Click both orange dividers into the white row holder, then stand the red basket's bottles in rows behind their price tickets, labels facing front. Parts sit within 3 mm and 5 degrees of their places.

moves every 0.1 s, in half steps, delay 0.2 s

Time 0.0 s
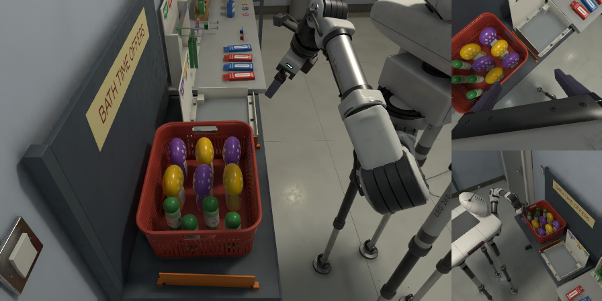C543 R533613442468588537551483584110e569602342

hold
R500494500
R500480500e500482500
R500464500e500464500
R500454500e500454500
R500454500e500454500
R500460500e500458500
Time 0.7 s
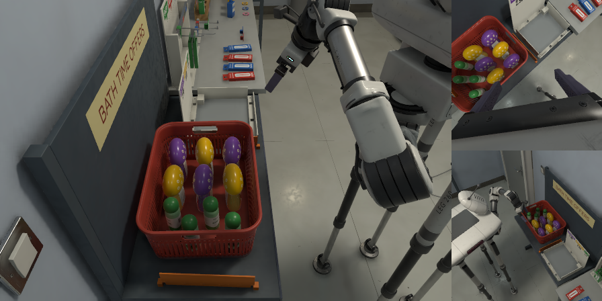C543 R533609442468588537551483584110e569598342

R500472500e499468498
hold
R500498500
hold
hold
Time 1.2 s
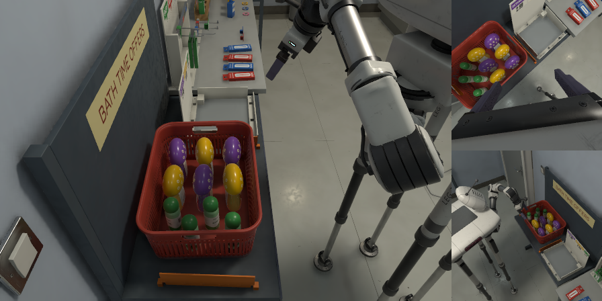C543 R533600442468588537551483584110e569589342

hold
B499499500
B494493500
B486483500
B478474500
B474469500
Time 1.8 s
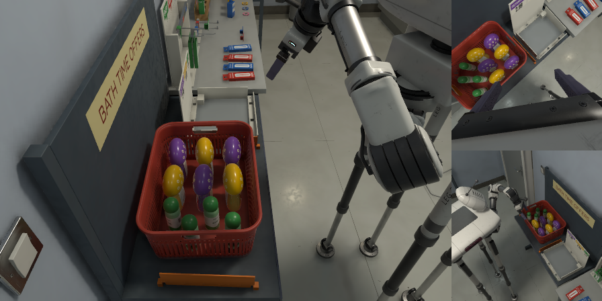C543 R533600442469587537551483584110e569589343

B474470500
B479475500
B486483500
hold
hold
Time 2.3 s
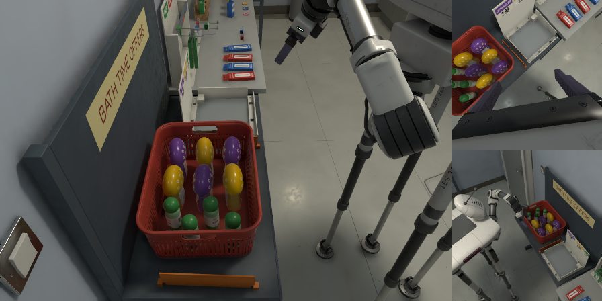C543 R541600461468588536551483584110e576589361

hold
hold
hold
hold
hold
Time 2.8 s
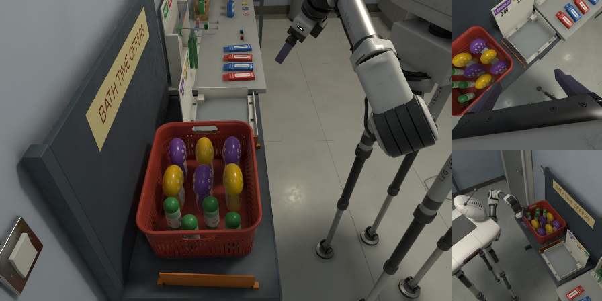C543 R541600462468588537551483584110e577589363

R490500474500498500460
R479500446499494498460
R468500416499490498460
R462500399499488498460
R457498388501488497460
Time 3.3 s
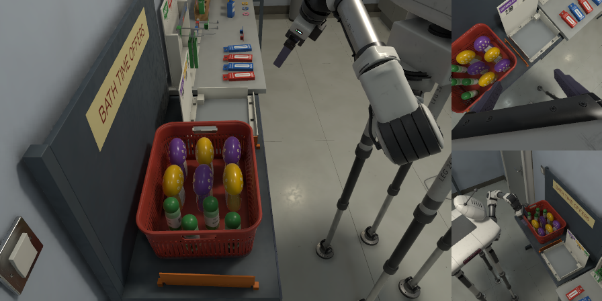C543 R538600455468588536549483586100e579592360

R456498384499486498460
R456500384499486498461
R456500384499486498500e553514482
R454500385499486498500e553502486
R456498384499486498500e552492491
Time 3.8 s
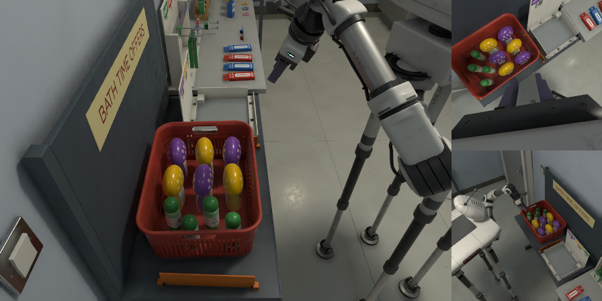C543 R527600425466588532538481591028e590604352

R456500384500486500500e545488496
R455500382498486501500e529492498
R453498383498486501500
R453498383500486500500
R454500385499486498500e507476506
